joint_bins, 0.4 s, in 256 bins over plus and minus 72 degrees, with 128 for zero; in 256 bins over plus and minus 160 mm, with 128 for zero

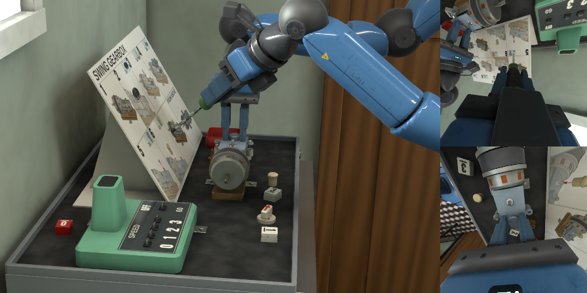R joints -13 42 57 0 -98 99, 654 -79 89, 0 0 -100, 100 7 0, 25. L joints -1 19 109 20 -84 159, 653 134 237, 66 -34 -67, 46 89 0, 30. Torso joints 845. Base. Camera 428 1333 596, 17 -92 -35, -98 -18 2

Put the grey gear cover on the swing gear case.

128 128 129 128 127 128 0 128 128 128 128 128 128 0 128 128 128 128
